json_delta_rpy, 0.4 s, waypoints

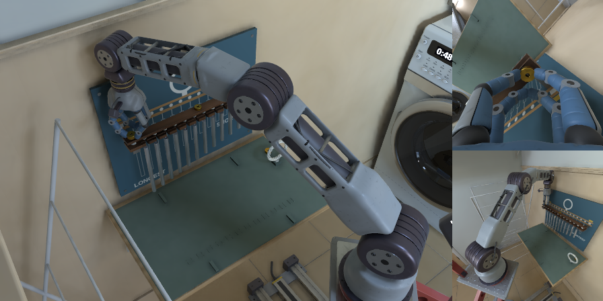R 932 -236 353, 0 0 -100, 100 -1 0, 17, tips 18 -16 146, 18 17 146, -18 5 142, -18 -4 141. Base. Camera 505 582 1165, 14 -69 -71, -98 -19 -1

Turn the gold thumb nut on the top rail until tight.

{"arm": {"position": {"x": -13.5, "y": 7.5, "z": 1.0}, "rotation": {"roll": 0.5, "pitch": -0.1, "yaw": -53.3}, "grip": 0.02, "thumb": {"thumb_x": 0.9, "thumb_y": 30.8, "thumb_z": -17.0}, "index": {"index_x": 0.0, "index_y": -42.2, "index_z": -27.0}, "middle": {"middle_x": 0.0, "middle_y": -30.0, "middle_z": -21.1}, "ring": {"ring_x": 0.0, "ring_y": 30.0, "ring_z": -20.0}}}
